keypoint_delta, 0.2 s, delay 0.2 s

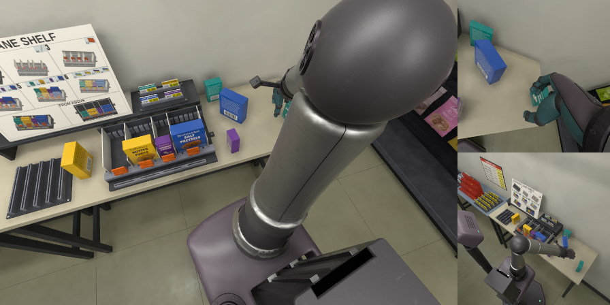R 166 552 516, -1 100 0, 14 0 99, 46, tips 15 17 124, 24 78 125, 6 78 125, -10 40 66, -21 39 59. Base. Camera 695, 0 86 51, 100 0 0

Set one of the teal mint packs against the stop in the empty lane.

R546500540477500512523500487t500500500i500499500m500500500r500500501l500500500 B500500500
